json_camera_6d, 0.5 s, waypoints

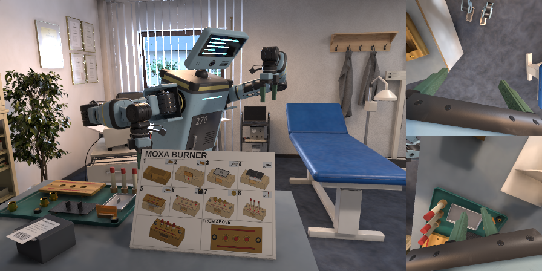R -231 121 1122, 1 98 22, 44 19 -88, 29. L 315 -177 1438, 1 98 21, 62 -17 77, 110. Base. Camera 512, -1 -98 -21
{"right": {"position": [-0.231, 0.121, 1.122], "rotation": [0.899, -0.100, 0.426, 0.438, 0.193, -0.878], "gripper": 0.029}, "left": {"position": [0.315, -0.177, 1.438], "rotation": [-0.786, -0.122, 0.606, 0.618, -0.174, 0.767], "gripper": 0.110}, "base": [0.000, 0.000, 0.000]}

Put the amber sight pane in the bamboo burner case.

{"right": {"position": [-0.337, 0.221, 1.057], "rotation": [0.987, 0.031, -0.157, -0.160, 0.214, -0.964], "gripper": 0.029}, "left": {"position": [0.315, -0.177, 1.438], "rotation": [-0.786, -0.122, 0.606, 0.618, -0.175, 0.767], "gripper": 0.110}, "base": [0.000, 0.000, 0.000]}
